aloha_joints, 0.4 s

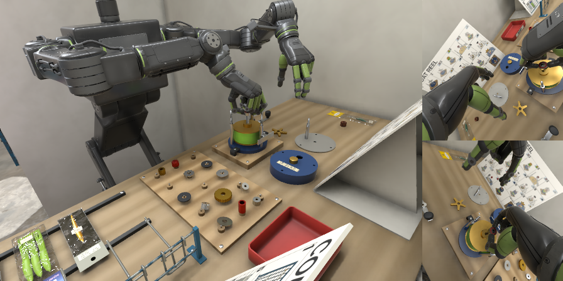R joints 91 1 -88 85 -121 71 -120, 489 155 114, 0 0 -100, 87 50 0, 8, tips 18 31 106, 18 62 108, 6 45 64, -10 42 58, -22 41 52. L joints 76 60 -58 98 79 -75 9, 536 291 172, -1 0 -100, -91 42 1, 94, tips 15 8 124, 24 -101 125, 6 -102 125, -10 -40 66, -22 -39 59. Torso joints 358. Base. Camera 919 -343 408, -67 55 -49, 66 75 -7
[1.334, 1.048, -1.005, 1.706, 1.387, -1.311, 0.164, 0.98, 0.015, 0.008, 0.124, 0.024, -0.101, 0.125, 0.006, -0.102, 0.125, -0.010, -0.040, 0.066, -0.022, -0.039, 0.059, 1.582, 0.010, -1.539, 1.492, -2.113, 1.244, -2.097, 0.08, 0.018, 0.031, 0.106, 0.018, 0.062, 0.108, 0.006, 0.045, 0.064, -0.010, 0.042, 0.058, -0.022, 0.041, 0.052, 0.358, 0.000, 0.000, 0.000]

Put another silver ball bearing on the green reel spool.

[1.334, 1.048, -1.005, 1.707, 1.387, -1.311, 0.164, 0.99, 0.015, 0.008, 0.124, 0.024, -0.102, 0.125, 0.006, -0.102, 0.125, -0.010, -0.040, 0.065, -0.022, -0.039, 0.059, 1.574, 0.011, -1.546, 1.493, -2.122, 1.238, -2.092, 0.00, 0.018, 0.033, 0.105, 0.019, 0.057, 0.105, 0.006, 0.045, 0.064, -0.011, 0.042, 0.058, -0.021, 0.041, 0.053, 0.358, 0.000, 0.000, 0.000]
